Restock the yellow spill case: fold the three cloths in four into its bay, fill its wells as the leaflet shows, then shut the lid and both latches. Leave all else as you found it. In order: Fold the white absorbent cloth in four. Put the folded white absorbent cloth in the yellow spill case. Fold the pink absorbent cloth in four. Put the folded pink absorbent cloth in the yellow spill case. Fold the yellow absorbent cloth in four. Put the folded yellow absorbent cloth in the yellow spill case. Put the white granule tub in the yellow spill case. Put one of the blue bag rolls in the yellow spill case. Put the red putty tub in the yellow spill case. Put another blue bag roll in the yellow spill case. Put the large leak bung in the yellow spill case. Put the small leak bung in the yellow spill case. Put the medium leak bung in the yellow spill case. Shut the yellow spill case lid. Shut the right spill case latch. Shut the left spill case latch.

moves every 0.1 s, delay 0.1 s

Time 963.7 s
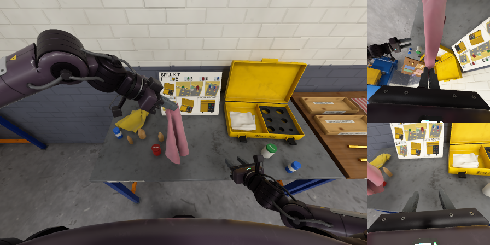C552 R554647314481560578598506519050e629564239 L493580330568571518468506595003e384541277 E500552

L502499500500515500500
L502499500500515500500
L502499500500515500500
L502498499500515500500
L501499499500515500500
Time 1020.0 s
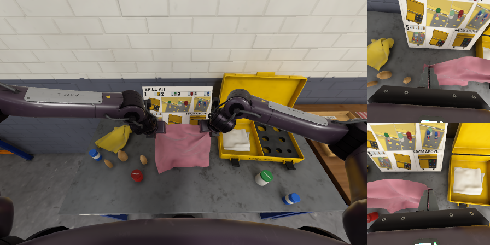C552 R527629347492586550599502511002e603565287 L469629345504586551600497496002e401536292 E500552

R501466513507500500500e501485504 L501466515507502500500
R500466514508501501500 L500466516507502500500
R500468513508500501500 L500468516508501500500
R501470513508500500500 L500470514508501500500
R501474512508501500500 L501474512508502500500
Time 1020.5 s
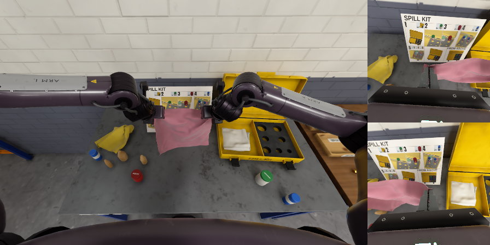C552 R528612355492578562599501511002e604558288 L469612354506578562600498493002e398530289 E500552

R500478510508500501500 L501478511508502500500
R500484507508500501500 L500484509508502500500
R500489505507500500500 L501489505508501499500
R500494501504500500500 L500494502
hold
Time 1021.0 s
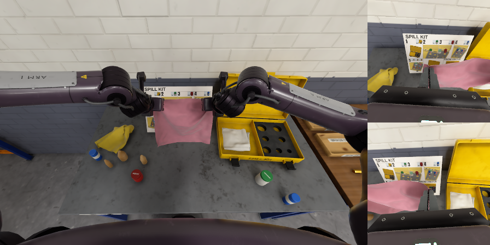C552 R528604359492569571599501511002e606557286 L469604359508569572600498490002e396529286 E500552

hold
R500500499
hold
hold
hold
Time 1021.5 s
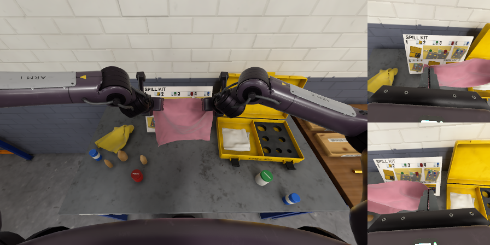C552 R528604359491569571599501511002e606557286 L469604359508569572600498490002e396529286 E500552

hold
hold
R499498498 L500499498
hold
hold
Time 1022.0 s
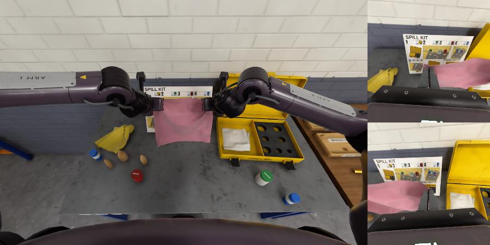C552 R528604359491569571599501511002e606557286 L469604359508569572600498490002e396529286 E500552

hold
hold
hold
R501506504 L501506504e504502504
R502513510 L502513510e508504508
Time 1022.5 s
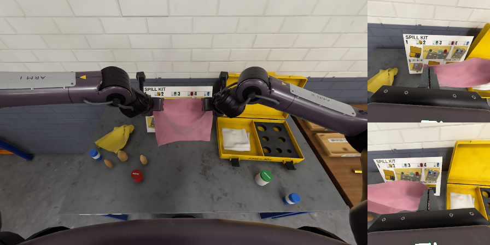C552 R528605360492569571599501511002e606558287 L469605360508569572600498490002e396529287 E500552

R503516510 L503516510
R503515507 L503515507
R502514503 L502513503
R501512500 L500512499
R500511495498500499500 L500512495498501501500
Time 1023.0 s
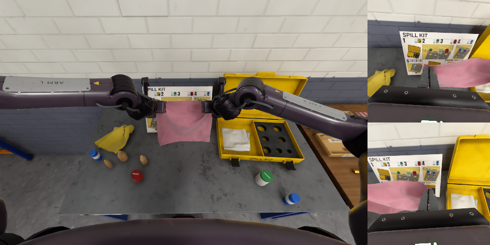C552 R529614364492569571599501511002e606561285 L470614363508569571600498490002e398533289 E500552

R500511490496499499500 L500511491496502502500
R500511485495498499500 L500510486495502502500
R500510481495498498500e499499501 L500510480495502502500
R500509476495499498500e498498502 L500510476495501502500
R500509473495499498500 L500510473495501502500
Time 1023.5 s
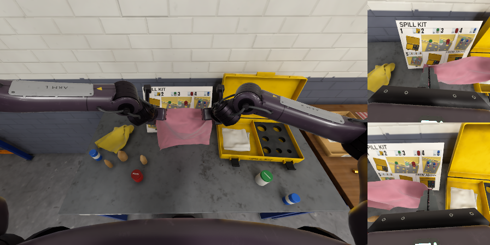C552 R529620356492576565599499513002e606562285 L470620355508576565599501487002e399534290 E500552

R500510471495498498500 L500509471495502502500
R499510471495498498500 L500509471495502502500e501500501
R500511473494499498500 L500511473495501502500e503499502
R500511475494499498500 L500512475495501502500
R500512477496499498500 L500513477495502502500
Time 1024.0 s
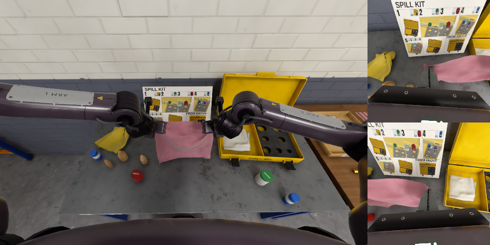C552 R529626341493582557599497516002e607563284 L470626341507582557599503484002e399535291 E500552

R499513478497499498500 L500514478496501502500
R499514478497499498500 L500514478497501502500
R500515478496499498500 L500514478497501502500
R500515479496499498500 L500515478496501502500
R500516479497499499500 L500515479497501501500
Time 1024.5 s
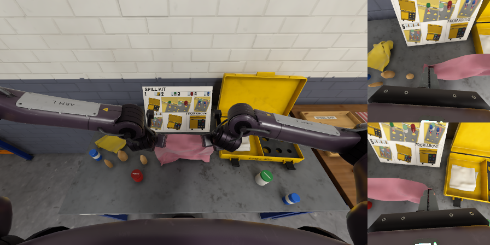C552 R529634330495586551598494518002e606567284 L470634330505586551598506482002e401538292 E500552

R500516479497499499500 L500516479497501501500
R500516479497499498500 L500517479497501502500e508506506
R500517479497499498500 L500518479497501502500
R500519479497499498500 L500519479496501502500
R499519479497499498500e497507501 L500519480497501502500
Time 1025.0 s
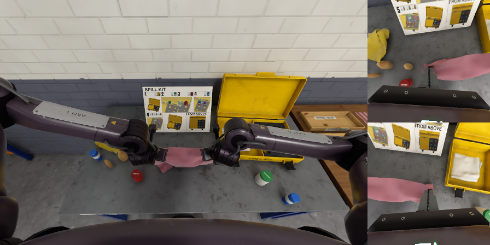C552 R529644319497589546598492521002e605572282 L470645318503589546598507480002e404543295 E500552

R499519479497499498500e497506501 L500519480497501502500
R500519480496499499500 L500520479497501501500
R500520480496499499500 L500520480497501501500
R500521480497499498500 L500520479497501502500
R500520481498499498500 L500519481497501502500
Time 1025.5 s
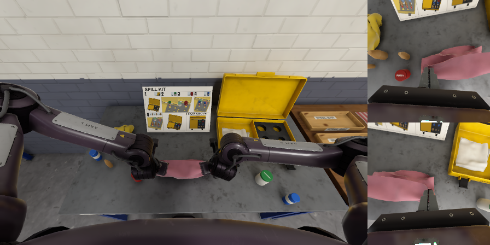C552 R529656308499592540597491523002e604576281 L470656308501591540597509478002e408551297 E500552

R500512488 L500512488
R499503495499500500500 L500504496499500500500
hold
hold
R500499500
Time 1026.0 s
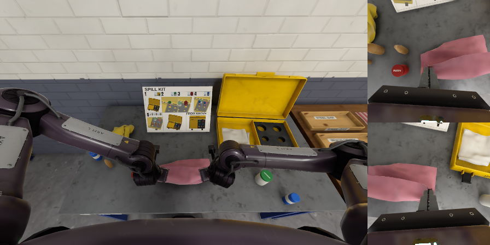C552 R529659305500592539597490523002e604578280 L470659305500592538597509477002e409553298 E500552

hold
hold
hold
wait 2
R500484505502501502500 L500484505502499498500
R500468512504502504500 L500470512504497496500e488481495
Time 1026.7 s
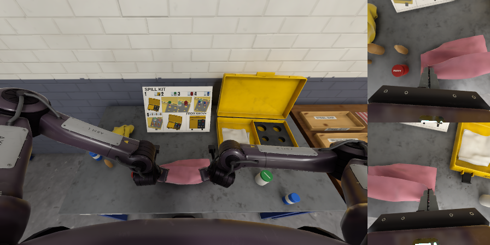C552 R529656307499592540597491522002e604577280 L470657306501592540597508478002e408552297 E500552

R500464515505503504500 L499465515505497495500e486477493
R500466515505503504500e505485504 L499467515505497496500e486480492
R500468516505504505500e507481500 L499468516505497496500e486483491
R499469517505503505500 L500469517505497495500
R500473516505503505500 L500472516505497495500
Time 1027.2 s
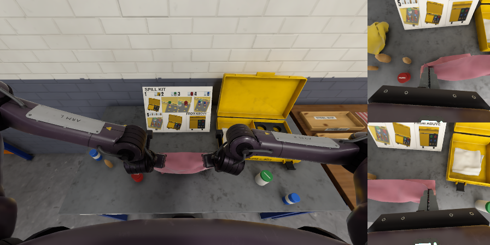C552 R530638316494587548599498516002e608569281 L470639315506588548599501485002e400541292 E500552

R500473517505503504500 L500471518505497496500
R499475518504502503500 L500472518505498498500
R500475521504501501500 L500473520504499499500
R501476523504501500500e498481509 L500473523504500500500
R500477524504501500500e498477510 L500472525504500500500
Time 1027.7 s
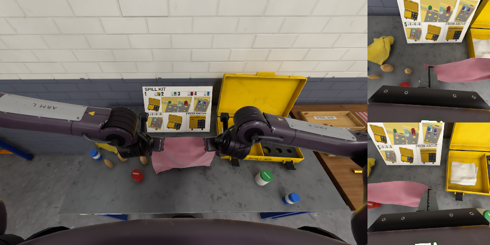C552 R530624328492583555599501513002e609562282 L470623327508583555599498487002e396534288 E500552

R499477525504500500500e498485506 L500473525504499500500
R499479524504500500500 L499475524504499500500
R500482521504500500500 L500477521504500500500
R501484518505501500500 L500480518505500500500
R501488513505501500500 L500486513505499500500
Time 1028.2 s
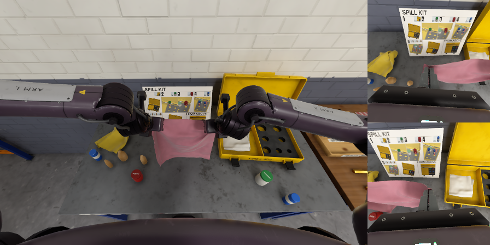C552 R530614340492578562599500512002e608557285 L470611340508578562599499488002e395529286 E500552

R500492508504500500500 L500491508504499500500
R500496503 L500495503
hold
hold
hold
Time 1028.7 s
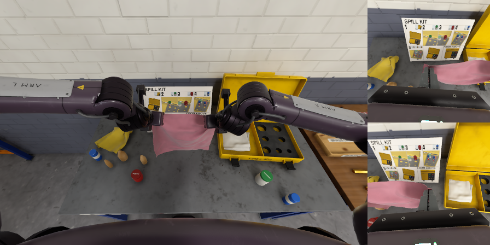C552 R530612343492576564599500512002e608556284 L470608343507576564599500489002e396529286 E500552

hold
hold
hold
hold
hold
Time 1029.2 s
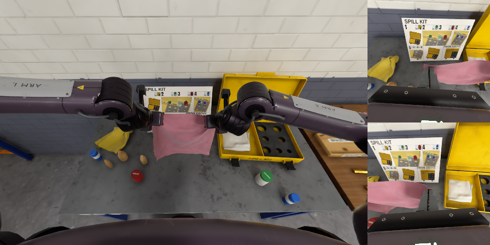C552 R530612343492576564599500512002e608556284 L470609343507576564599500489002e396529286 E500552

hold
hold
hold
hold
hold
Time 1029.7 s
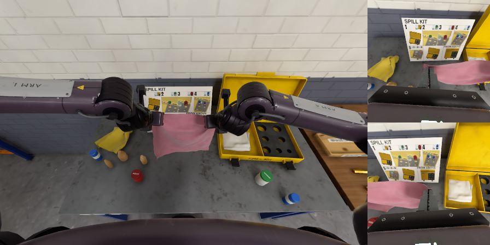C552 R530612343492576564599500512002e608556284 L470609343507576564599500489002e396529286 E500552

hold
hold
hold
hold
hold
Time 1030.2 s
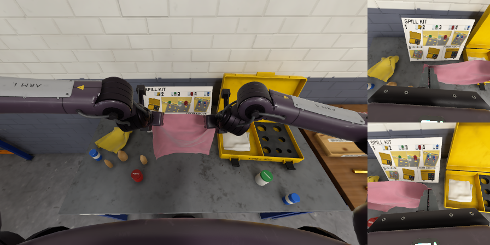C552 R530612343492576564599500512002e608556284 L470609343507576564599500489002e396529286 E500552

hold
hold
hold
hold
hold
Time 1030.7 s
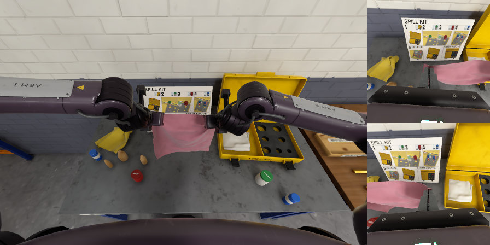C552 R530612343492576564599500512002e608556284 L470609343507576564599500489002e396529286 E500552

hold
hold
hold
hold
hold
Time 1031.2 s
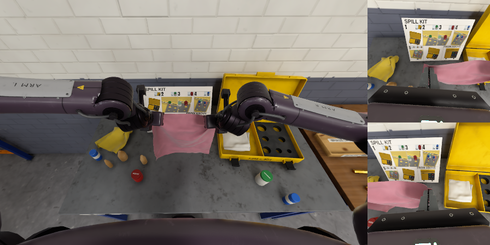C552 R530612343492576564599500512002e608556284 L470609343507576564599500489002e396529286 E500552

hold
hold
hold
hold
hold
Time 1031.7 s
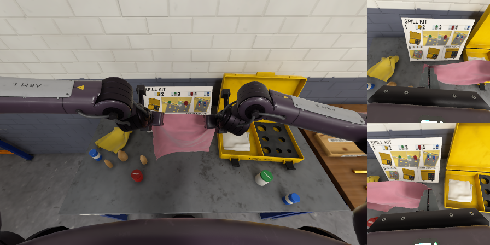C552 R530612343492576564599500512002e608556284 L470609343507576564599500489002e396529286 E500552

hold
hold
hold
hold
R499505519 L500505520e504502504
R499511540 L500511540e509506509
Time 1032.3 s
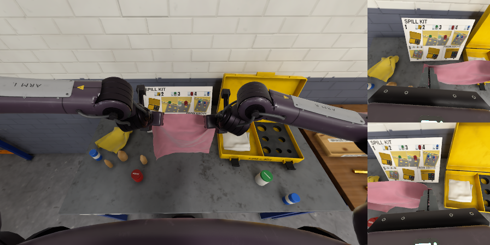C552 R530613344492576564599500512002e608557285 L470609344507576564599500489002e396529287 E500552

R500515549500500499500 L500515549500501501500e512509512
R500516543500499498500 L500517543500502502500e514509513
R500522510500498498500 L500522509499502502500
R500527473499498498500 L500527472499502502500
R499524451498498498500e506509492 L500524451498501503500
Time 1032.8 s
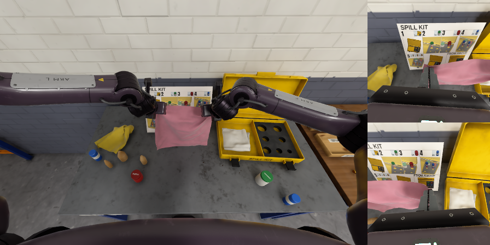C552 R530624358494577563599497513002e605561284 L470620358506578563599502487002e400534289 E500552

R500519446496498497500e504506495 L500519446496501503500
R500519448493498497500e501507497 L500520449493502503500
R500521452492499497500e499508499 L500523453492502502500
R500525456492499497500e497509500 L500528456492502502500
R499528458492498497500 L500533457492502503500
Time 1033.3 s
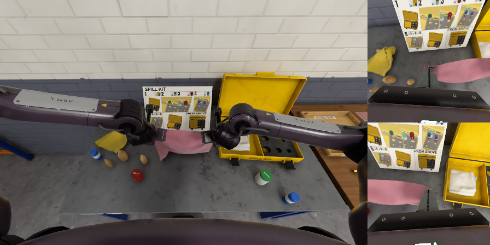C552 R530635333496583555598494517002e606565284 L470632333505584555598505483002e400538293 E500552

R500530459492498497500 L500535459492501503500
R500531462492498498500 L500536462492501502500e510518507
R500531467493499498500 L500535467493502502500e510517507
R500528472494499498500 L500532472495502502500
R500522480496498498500 L500525480496502503500
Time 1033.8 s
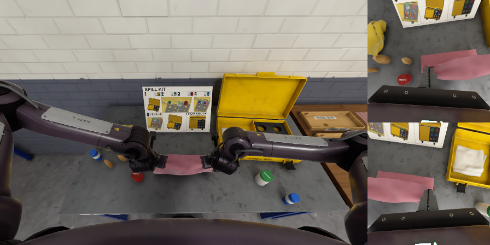C552 R530652313498591542597492521002e604573282 L470651313502591542598508479002e406548297 E500552

R500516487497498498500 L500518486497502502500
R500508493 L500509493498501501500
R500502496 L500502497
hold
hold
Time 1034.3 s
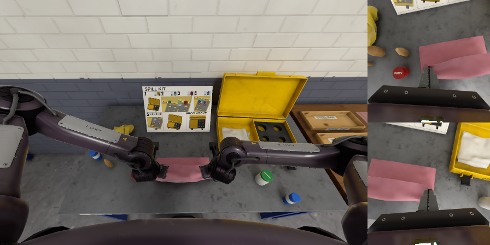C552 R530658308500592539597491523002e604575282 L470658308500592538597509477002e408551297 E500552

hold
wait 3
R499499499
R499502498499500499500 L499502497499500500500
R499508494496501500500e496500502 L499509494497498500500
R498514492494503501500e496501502 L499514493495497499500
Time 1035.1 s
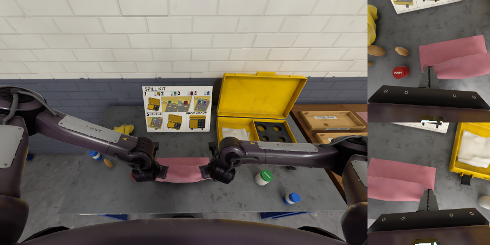C552 R530660307500593536597491523002e603575282 L470660307500593536597509478002e408553297 E500552

R498516494494503501500 L500516494494497499500
R498515496494503501500 L499516496493497499500
R499515500494503501500 L499515499493497499500
R499515504494503501500 L499515504494497499500
R499515508493503501500 L499515508494497499500
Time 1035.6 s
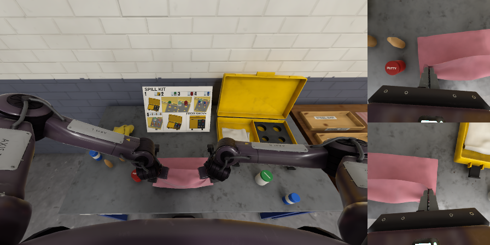C552 R529669307500597525598495517002e600578283 L469669306500597525599505484002e409557297 E500552

R500515512493503501500 L499515512493497499500
R499514514494503501500 L500514515493497499500
R499514515494503501500 L500514515494497499500
R499514515494503501500 L499514515494497499500
R500514515494503500500 L499513515494497499500
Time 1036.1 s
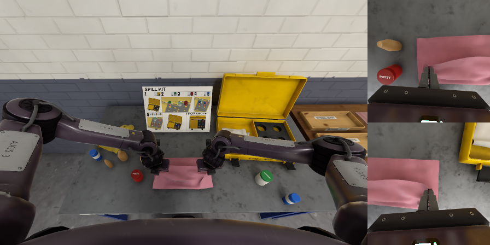C552 R529678315500599512599499512002e595581285 L469678314500599512599501489002e412561297 E500552

R500513515495503500500 L500513515496497500500
R500512515497504500500 L500513514497497500500
R500512515498504500500 L500513515497497500500
R500512515497503500500 L500513515497497500500
R500512515497503501500e483502508 L500512516497496500500
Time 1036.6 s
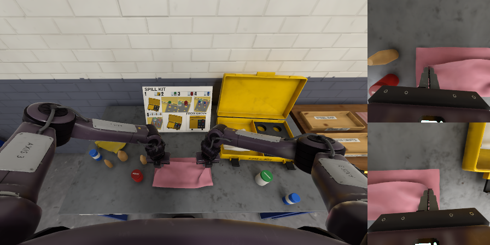C552 R529685324501600505600499506002e587584288 L469686323500600504600501495002e418566299 E500552

R500512516497503501500 L500511516497496499500
R500512517497503500500 L500511517498497499500
R500509514498503500500 L499509514498498500500
R500504507 L500504506
L500500501500499500500
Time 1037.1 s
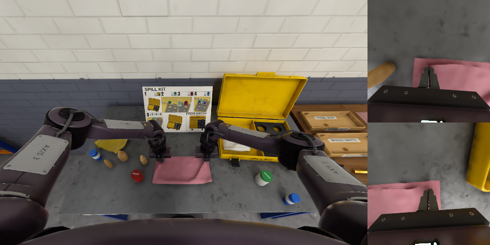C552 R529691331500600500600500501002e580585290 L469691331500600500600500500002e424570299 E500552

hold
hold
hold
hold
R499502501 L499503501
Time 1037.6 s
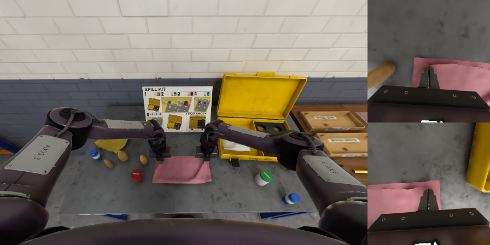C552 R529691331500600500600500501002e580585291 L469691331500600500600500501002e424570299 E500552

R498504503 L497505503
R497504503 L497504503
R497502502 L498502502
R499501500
R500500499500500500510 L500499499500500500510
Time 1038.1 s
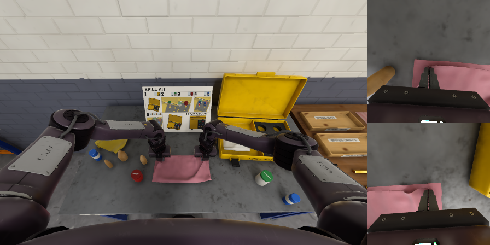C552 R528693333500600500600500501002e577586291 L468693333500600500600500501002e426572299 E500552

R501499499500500500505 L500499499500500500505
R501499499500500500507 L499499499500500500507
R502499499 L498499499
R502499499 L498499499
R503499499 L497499499501500500509
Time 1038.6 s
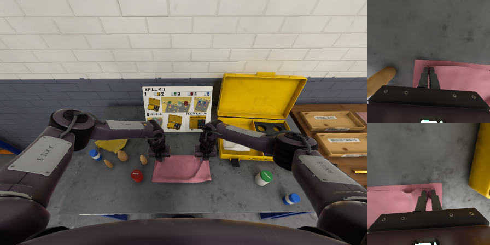C552 R528693333500600500600500501008e577586291 L467693333500600499600500500004e425571299 E500552

R503499499500500500509 L497499499501500500513
R503499498 L497499499500500500500
R503499499500500500505 L497499499500500500505
R504500499 L496500499
R503499499500501500504 L497500499500500500504
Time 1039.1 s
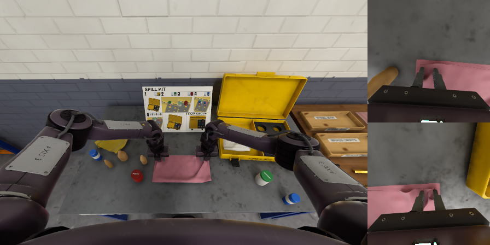C552 R530693333500600500600500501022e578586291 L466693333500600500600500500022e424571299 E500552

R502499498 L497499498
R502499498500500500504 L497499498500500500504
hold
R501499499 L499499499
hold
hold
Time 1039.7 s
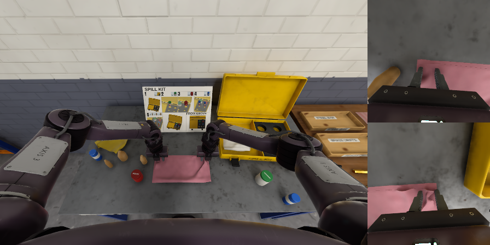C552 R531693333500600500600500500030e579586291 L465693333500600500600500500030e423571299 E500552

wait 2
R500495499 L500495499
R500491499 L500491499
R499484499 L501484499e498489503
R499478499 L501478498e497485504
R499472499 L502472499
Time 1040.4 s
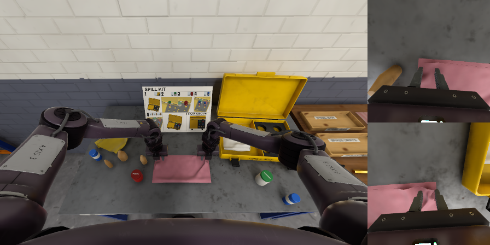C552 R531688333500600500600500500030e582583291 L465688333501600500600499500030e421566299 E500552

R499471498 L501471499
R499481498 L501481499
hold
hold
R500500500
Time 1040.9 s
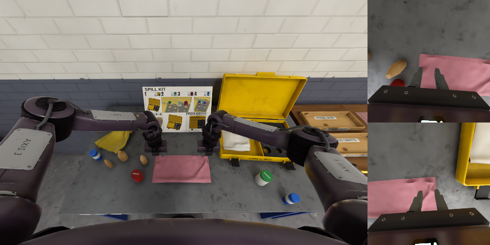C552 R530679333500600500600500500030e584580292 L465679333500600500600500500030e418561300 E500552

hold
hold
R495499483504500500504e507500497 L504499499500500500504
R490499468507500500507 L509499499500500500507
R488499464507500500500 L512500499
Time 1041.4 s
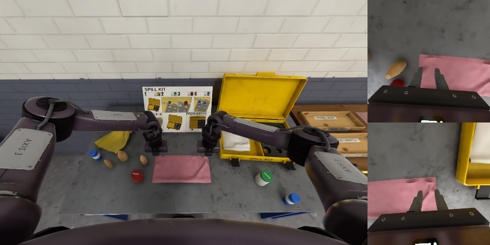C552 R529679328500600503600500500030e588581289 L467679333501600500600499500030e420562300 E500552

R488500466507500500510 L512500500500500500505
R487501469507500500500 L512501500
R486501471507500500504 L512501501500500500503
R486500475507500500500 L512501500
R486501477507500500503e497506498 L513501500501500500503
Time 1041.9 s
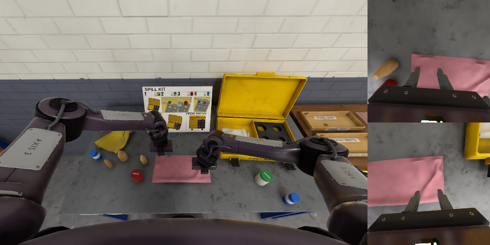C552 R522679312500599517600500500044e591585285 L473680334500600499600500500043e425564302 E500552

R485501481508500500500 L513502499
R485501484508500500503 L513502499500500500504
R485501489507500500500 L513502499
R485501494507500500500 L515502499
R483502496505499500500 L516503500
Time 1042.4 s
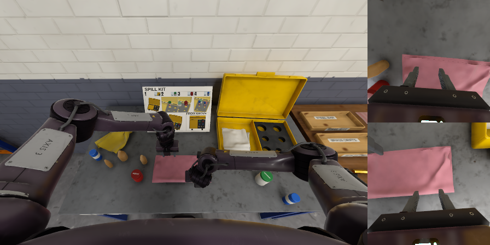C552 R513680304500595531600500500050e586590285 L481681334500600500600500500050e432566303 E500552

R482504498503499500500 L518505499
R480506499503500500500 L520507498
R478508499503500500500e483513497 L521507499
R479509499503500500500 L520508499
R482510498503500500500 L518509499
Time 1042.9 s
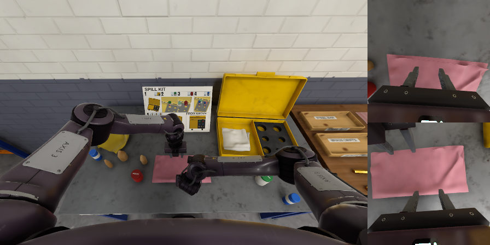C552 R503684303500593537600499500050e577596284 L492685334500600499600500500050e443571302 E500552

R486509499503500500500 L514508499
R491509500503500501500 L509508499
R495509499 L504508499
R498509499 L501509498
R500508499 L499509499
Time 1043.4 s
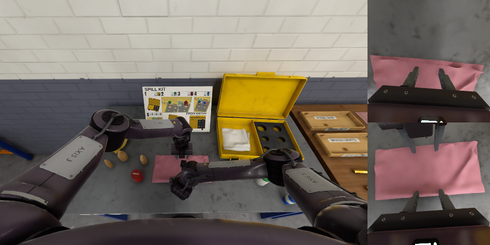C552 R497689303500591541600500500050e572597285 L497690334500600500600500500050e449575300 E500552

R500508499 L499508499
R500506499 L500506498
R500504499 L500504499
hold
hold
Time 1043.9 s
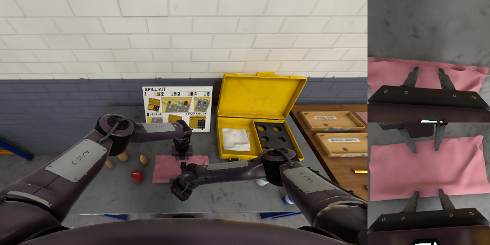C552 R497693304500591541600500501050e571597285 L497694335500600500600500500050e451577299 E500552

R500500500500500500490 L499501499500500500490
R500500500500500500490 L499501499500500500490
R500500499500500500490 L499501499500500500490
R500500499
R500500499500500500497 L499501498500500500497
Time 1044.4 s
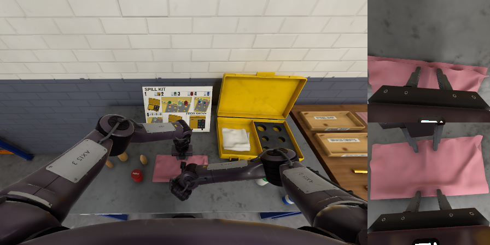C552 R497693304500591541600500501040e571597285 L497694335500600500600500500040e451577299 E500552

hold
hold
hold
R500500499500500500490 L499501499500500500490
L499501499500500500490
R499500500500500500497 L499501498500500500497
